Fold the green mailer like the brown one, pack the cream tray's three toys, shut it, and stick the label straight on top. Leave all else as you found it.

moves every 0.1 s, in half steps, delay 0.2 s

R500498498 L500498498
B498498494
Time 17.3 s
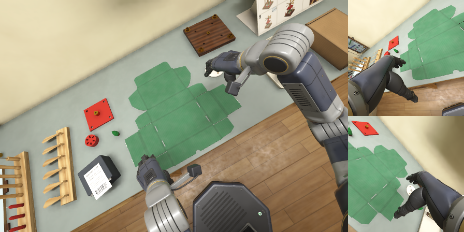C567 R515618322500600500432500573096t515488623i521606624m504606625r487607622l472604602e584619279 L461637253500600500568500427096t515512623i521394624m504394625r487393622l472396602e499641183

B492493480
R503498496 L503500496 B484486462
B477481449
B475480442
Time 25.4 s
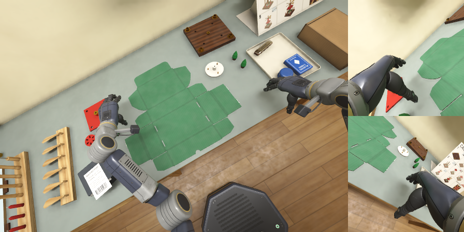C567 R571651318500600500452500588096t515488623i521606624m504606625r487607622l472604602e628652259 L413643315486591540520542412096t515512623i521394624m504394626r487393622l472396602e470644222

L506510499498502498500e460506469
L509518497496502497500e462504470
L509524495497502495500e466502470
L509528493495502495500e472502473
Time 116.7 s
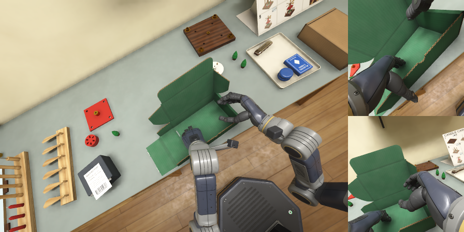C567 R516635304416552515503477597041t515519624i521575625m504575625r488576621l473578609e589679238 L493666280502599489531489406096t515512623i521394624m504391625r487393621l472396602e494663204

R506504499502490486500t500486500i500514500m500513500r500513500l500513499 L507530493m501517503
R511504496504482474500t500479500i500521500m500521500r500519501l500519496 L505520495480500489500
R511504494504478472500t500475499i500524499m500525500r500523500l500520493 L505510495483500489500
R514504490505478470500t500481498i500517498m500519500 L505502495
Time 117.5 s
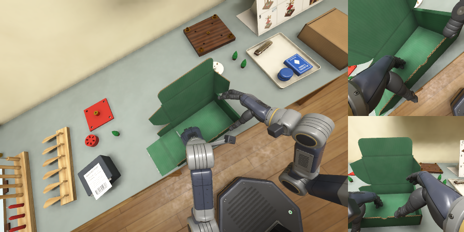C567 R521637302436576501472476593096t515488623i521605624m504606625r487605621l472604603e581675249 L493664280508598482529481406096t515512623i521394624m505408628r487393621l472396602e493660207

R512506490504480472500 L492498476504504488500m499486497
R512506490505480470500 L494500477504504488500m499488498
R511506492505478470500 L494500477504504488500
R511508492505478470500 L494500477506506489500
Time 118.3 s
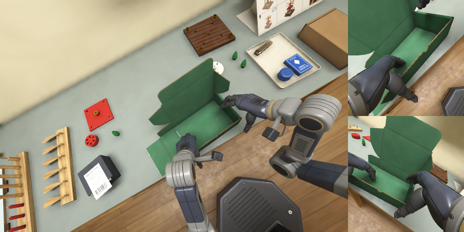C567 R526641298476597492436490576096t515488623i521606624m504606625r487607622l472604602e575666264 L490663271523596488519483403096t515512623i521394624m504394626r487393621l472396602e492665200

R507516493499490482500e562476566 L500502486503502494500
R501516492499488480500e541472551 L500500486501502494500
R493522493498486473500e531464549 L500500486
R483538495497488469500e523462546 L504502488
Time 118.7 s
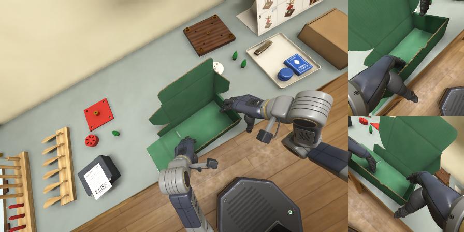C567 R528643297490599491430499571096t515488623i521606624m504606625r487607622l472604602e586662277 L490663268527596489517484403096t515512623i521394624m504394626r487393621l472396602e493666198

R470556499493492469500e511464536 L506502491
R467566505494496475500e503482517 L506502491
R476570508496498487500e509508495 L506500489
R489564508499498496500 L508500489
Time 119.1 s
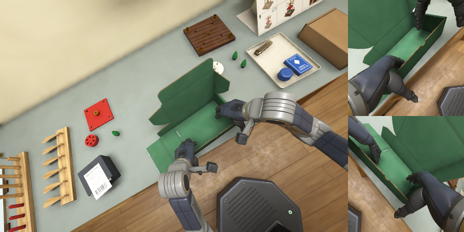C567 R523655297516598487427520565096t515488623i521606624m504606625r487607622l472604602e591653288 L490664266528595489516484403096t515512623i521394624m504394626r487393621l472396602e493667196

R497550504 L510500489
R504530499 L512502488500498500500
R509520493498496500500 L517502482500496500500
R511518492496494497500 L521502481500496500500
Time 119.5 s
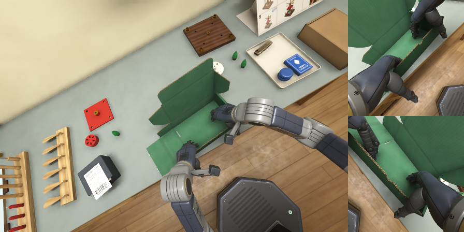C567 R521664298517598488426521564096t515488623i521606624m504605624r487607622l472604602e593656285 L492664264528595489516484403096t515512623i521394624m504394626r487393621l472396602e494668195

R514516490495494495500 L523500483500494500500
R516516486495492493500m501500502 L527500482498494500500
R519516485493490493500 L527500480498492500500
R518514487493492493500m501498503 L520498489500492500500
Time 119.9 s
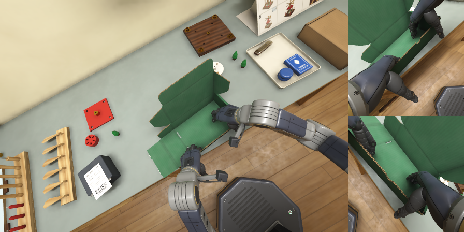C567 R523665297515598491423518561096t515488623i521606624m504608624r487607622l472604602e596659283 L497664260529595490521484404096t515512623i521393624m504393626r487393621l472396602e497671192

R514516490493494493500m501496503 L506496503i501501501m500501500
R509516491m500493503 L496496510500498500500
Rm501491503
Rm501489503 Li500499500
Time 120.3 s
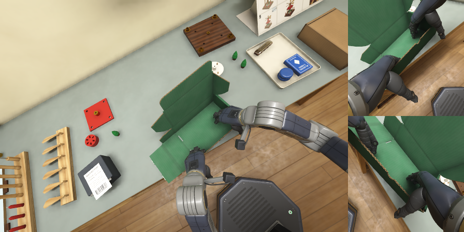C567 R525665296515599492420517558096t515488623i521606624m504613624r487607622l472604602e598660283 L499664259529595491525484405096t515512623i521395625m504394626r487393621l472396602e498671192

Rm501488504
Rm501487504
Rm501486504
Rm501484504
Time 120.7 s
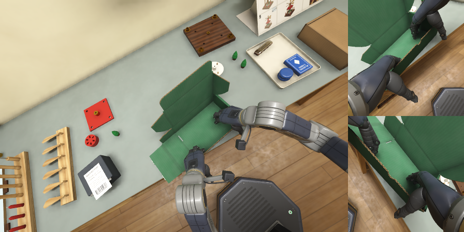C567 R525665296515599492420517558096t515488623i521606624m504612624r487607622l472604602e598660283 L499663260529595492525484405096t515512623i522394624m504394626r487393621l472396602e498671192

Rm501483504
Rm501482504
R507516493m501481503
Rm501481503
Rm501480503
Rm501481503
Rm501480503
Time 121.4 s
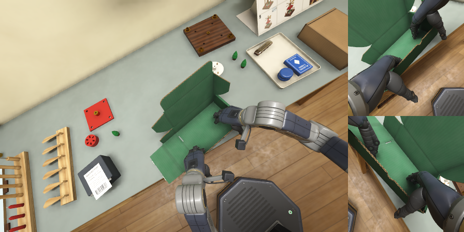C567 R525665296515599492420517558096t515488623i521606624m504610624r487607622l472604602e598660283 L499663260529595492525484405096t515512623i522394624m504394626r487393621l472396602e498671192

Rm501482503
hold
Rm501485503
Rm501486503
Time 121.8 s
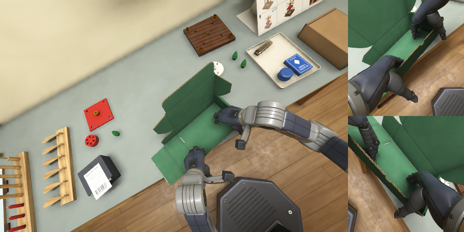C567 R525665296515599492420517558096t515488623i521606624m504604625r487607622l472604602e598660283 L499663260529595492525484405096t515512623i522394624m504394626r487393621l472396602e498671192

hold
Rm501487503
hold
Rm500488503
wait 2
Rm500489502
L500498500i499502501r500502500
R507518493 L495482505502498500500t500491501i499513501m500509499r500510500l500507504
R509520493m500490502 L486458512506494501500t500488501i500514501m500512500r500513500l500509505
R509522491 L488440512512488502500t500487501i500512500m500512500r500512500l500509504
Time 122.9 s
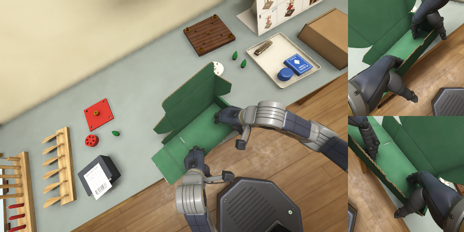C567 R525665296515599492420517557096t515488623i521606624m504604626r487607622l472604602e598660283 L499663260529595492525484405096t515512623i521395625m504394626r487395621l472396602e498671192

R509524491m500491502 L497434508520480501500t500487500i500510499m500512500r500513500l500510504
R509526491 L485444504523476497500t500487500i500512500m500512500r500513500l500508503
R509528491 L458460499522474491500t500488500i500512500m500512500r500512500l500513502
R509530493 L429480499519476483500t500489500i500505500m500512500r500506500l500513500
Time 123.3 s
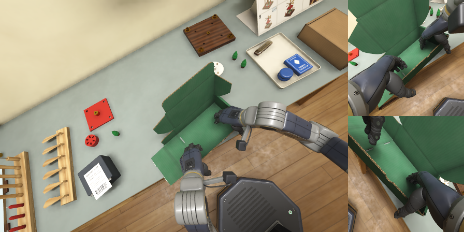C567 R525665296514599493420516558096t515488623i521606624m504606625r487607622l472604602e598660282 L496649263529595509539497408063t515493624i521416625m504413625r487415621l472410609e495667198

R509530493m501490503 L407496498518480476500t500497500i500505500m500505500r500505500
R509532491 L395504498517482472500t500498500m500505500r500504500l500502499
R509534491m500491504 L395504498517482472500t500497500i500503500l501500500
R511536492 L400510503516482476500t500491499i500504500m500503500
